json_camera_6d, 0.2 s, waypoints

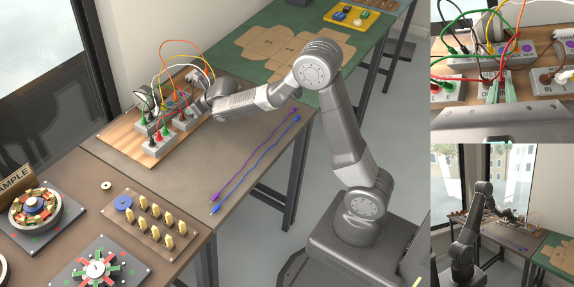R -89 -117 1471, -55 21 81, 60 -58 55, 11. Base. Camera 1839, -3 -71 -71
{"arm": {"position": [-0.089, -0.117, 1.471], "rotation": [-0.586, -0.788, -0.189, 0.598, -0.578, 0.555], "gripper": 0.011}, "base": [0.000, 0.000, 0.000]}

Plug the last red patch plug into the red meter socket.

{"arm": {"position": [-0.090, -0.115, 1.473], "rotation": [-0.587, -0.788, -0.187, 0.598, -0.577, 0.556], "gripper": 0.026}, "base": [0.000, 0.000, 0.000]}
